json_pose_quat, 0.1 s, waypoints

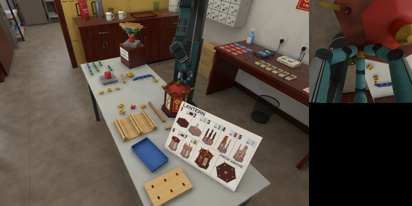R 549 238 214, -3 -2 -100, 26 -97 1, 16, tips 0 -15 151, 14 8 151, -15 9 152. Base. Camera 1599 638 896, -67 -40 -62, -53 85 2
{"arm": {"position": [0.549, 0.238, 0.214], "rotation": [0.006, 0.991, 0.130, -0.015], "gripper": 0.016, "thumb": [0.000, -0.015, 0.151], "index": [0.014, 0.008, 0.151], "middle": [-0.015, 0.009, 0.152]}, "base": [0.000, 0.000, 0.000]}

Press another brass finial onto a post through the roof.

{"arm": {"position": [0.549, 0.238, 0.244], "rotation": [0.005, 0.991, 0.130, -0.014], "gripper": 0.034, "thumb": [0.000, -0.026, 0.152], "index": [0.022, 0.012, 0.153], "middle": [-0.023, 0.013, 0.152]}}
